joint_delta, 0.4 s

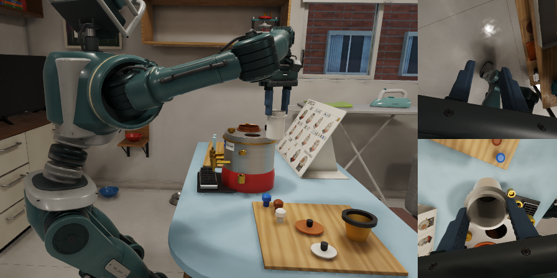R joints 118 55 -102 92 -74 101 -49, 471 -313 293, 0 -1 -100, -100 8 0, 52. L joints 89 78 -80 107 93 -98 -130, 402 401 192, 0 0 -100, 35 -94 0, 34. Torso joints 338. Base. Camera -229 -949 428, 56 79 -24, 82 -58 2

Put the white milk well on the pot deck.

R496364521475544481611497 L501500500500501499500500 T499 B500500500
